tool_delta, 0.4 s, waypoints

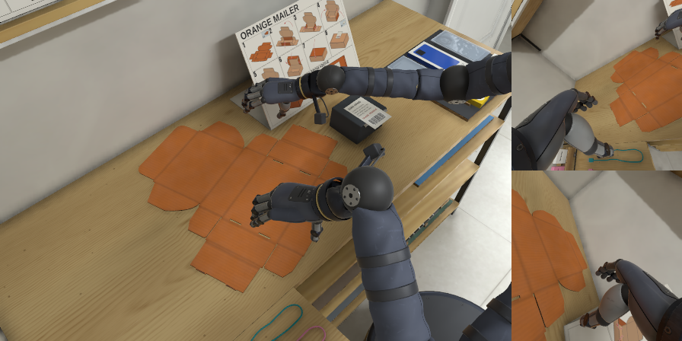R 18 893 970, -35 88 31, -94 -34 -9, 85, tips 15 -3 124, 21 96 125, 4 98 125, -12 97 122, -28 98 105. L 59 713 479, -6 100 4, 87 8 -49, 87, tips 15 4 124, 21 -97 125, 4 -99 125, -12 -98 122, -28 -98 106. Base. Camera 1855, 0 76 65, 100 0 0

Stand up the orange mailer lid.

R499498504500500500499t500501500i500500500m500500500r500500500l500500500 L509419556511501504477t500489500i500506500m500505500r500500500l500500500 B500500500
